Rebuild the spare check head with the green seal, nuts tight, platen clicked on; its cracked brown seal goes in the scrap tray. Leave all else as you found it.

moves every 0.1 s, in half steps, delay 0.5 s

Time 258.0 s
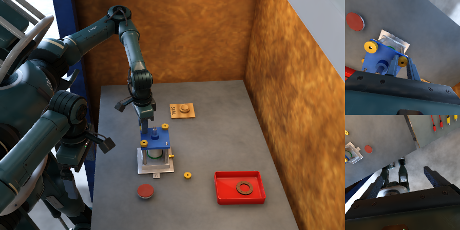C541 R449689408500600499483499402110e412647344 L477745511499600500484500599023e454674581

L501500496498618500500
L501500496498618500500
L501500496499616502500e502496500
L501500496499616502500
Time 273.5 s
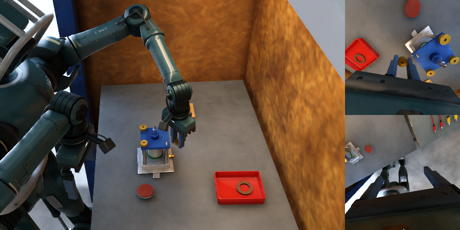C541 R449689407500600499483499402110e413646343 L505736488500600499419500559023e472655552

L500500500
hold
hold
L499508506
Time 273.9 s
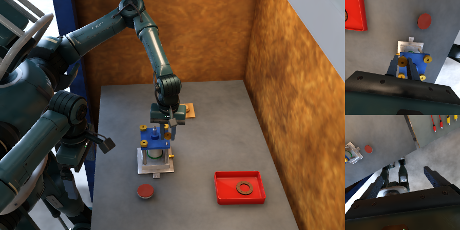C541 R449689408500600499483499402110e413646343 L498737491500600499400500493023e469653555

L498516511
L500520508e500504502
L501520504e503504497
L500516500e503504497
L500514500e503504497
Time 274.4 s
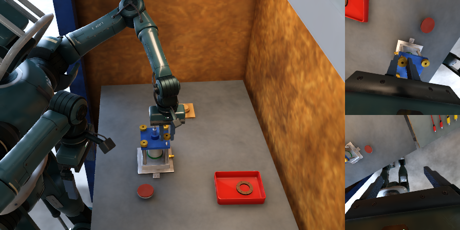C541 R449689408500600499483499402110e413646343 L498737492500600500401500489023e469653555

L500512500
L500510500
L500510500
L500510500
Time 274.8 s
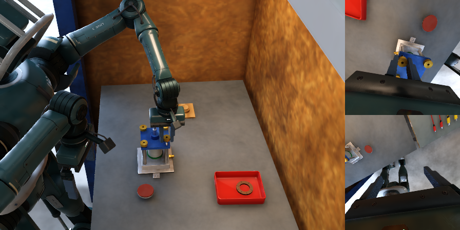C541 R449689408500600499483499402110e413646343 L498741493499600500401499489023e470654555

L500508500
hold
hold
L500504500498546500500
